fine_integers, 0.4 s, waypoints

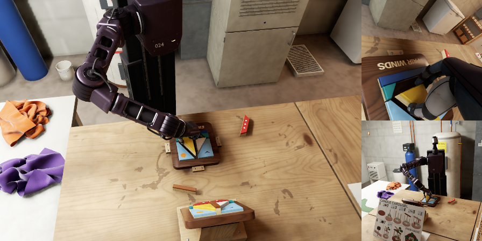R 454 -85 61, 0 0 -100, -23 97 0, 31, tips 12 16 104, 21 58 105, 5 62 105, -9 36 47, -18 35 43. Base. Camera 943 -378 874, -55 30 -78, 48 88 0
45434,-8483,6076,-3642,31162,-42,3117,1219,1617,10416,2056,5781,10501,528,6207,10525,-861,3551,4678,-1827,3477,4253,0,0,0

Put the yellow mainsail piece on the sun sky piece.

45428,-8564,4946,-3612,31143,-72,1629,1355,3198,10040,1908,5106,10305,533,5186,10229,-890,3486,4725,-1791,3478,4245,3,6,1
